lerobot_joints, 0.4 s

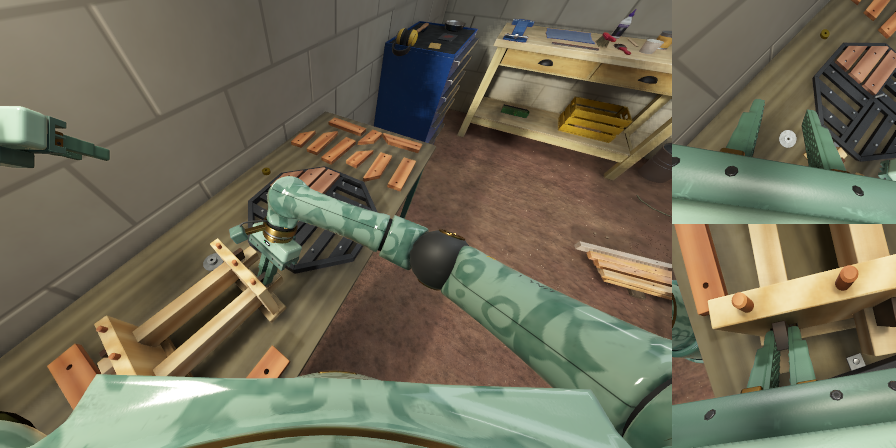R joints 58 -10 -73 66 109 -101 -41, 337 172 121, -40 34 -85, 65 76 0, 10. L joints 94 93 -76 120 102 -81 52, 447 448 376, 62 0 -79, -1 -100 0, 40. Torso joints 407. Base. Camera 118 1 616, 61 2 -79, 3 -100 0
{"right_j1.pos": 58.0, "right_j2.pos": -10.2, "right_j3.pos": -72.6, "right_j4.pos": 65.5, "right_j5.pos": 109.2, "right_j6.pos": -100.8, "right_j7.pos": -40.8, "right_grip.pos": 10, "left_j1.pos": 94.3, "left_j2.pos": 93.1, "left_j3.pos": -75.9, "left_j4.pos": 120.1, "left_j5.pos": 102.5, "left_j6.pos": -81.0, "left_j7.pos": 52.0, "left_grip.pos": 37, "t1.pos": 407.2, "forward.pos": 0.0, "left.pos": 0.0, "turn_left.pos": 0.0}

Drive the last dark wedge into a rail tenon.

{"right_j1.pos": 57.6, "right_j2.pos": -10.1, "right_j3.pos": -72.6, "right_j4.pos": 65.4, "right_j5.pos": 108.7, "right_j6.pos": -100.5, "right_j7.pos": -41.2, "right_grip.pos": 0, "left_j1.pos": 94.3, "left_j2.pos": 93.1, "left_j3.pos": -75.9, "left_j4.pos": 120.1, "left_j5.pos": 102.6, "left_j6.pos": -81.1, "left_j7.pos": 52.0, "left_grip.pos": 37, "t1.pos": 406.9, "forward.pos": 0.0, "left.pos": 0.1, "turn_left.pos": 0.0}
